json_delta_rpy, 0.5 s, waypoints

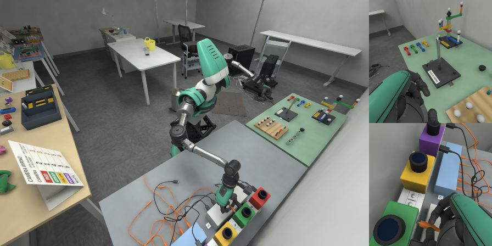R 575 -585 969, 49 19 -85, -34 -86 -38, 0, tips 17 35 106, 19 55 108, 6 45 63, -10 43 56, -22 42 51. L 440 470 991, 44 -20 -88, -42 -91 0, 14, tips 17 -27 107, 17 -68 108, 6 -43 74, -10 -40 66, -21 -39 59. Base. Camera 544 -940 1748, -43 60 -68, 80 60 2

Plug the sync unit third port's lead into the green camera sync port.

{"right": {"position": {"x": 1.6, "y": -0.3, "z": 0.1}, "thumb": {"thumb_x": 3.0, "thumb_y": 19.6, "thumb_z": -11.9}, "index": {"index_x": 4.4, "index_y": -19.7, "index_z": -15.4}, "middle": {"middle_x": 0.0, "middle_y": 0.1, "middle_z": 0.0}, "ring": {"ring_x": 0.7, "ring_y": 0.3, "ring_z": 0.2}, "little": {"little_x": 0.8, "little_y": -0.8, "little_z": 0.0}}, "left": {"position": {"x": 0.2, "y": -0.1, "z": 0.0}, "thumb": {"thumb_x": 0.1, "thumb_y": -0.1, "thumb_z": 0.0}, "index": {"index_x": -0.2, "index_y": -0.2, "index_z": 0.0}, "middle": {"middle_x": 0.0, "middle_y": 0.0, "middle_z": 0.1}, "ring": {"ring_x": 0.0, "ring_y": 0.1, "ring_z": 0.0}, "little": {"little_x": 0.0, "little_y": 0.0, "little_z": -0.2}}, "base": {"forward": 0.2, "left": 0.0, "turn_left": 0.0}}
